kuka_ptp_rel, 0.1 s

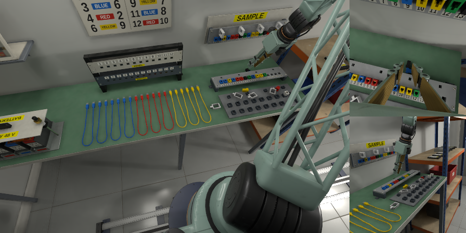R joints 40 45 103 41 25 -81, 742 -473 931, 34 8 -94, 10 -99 -5, 31. Torso joints 163. Base. Camera 48 195 1579, 53 -12 -84, -22 -98 0

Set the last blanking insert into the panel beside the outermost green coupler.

PTP_REL {A1 -0.51, A2 0.32, A3 0.20, A4 -0.93, A5 -1.30, A6 2.50}
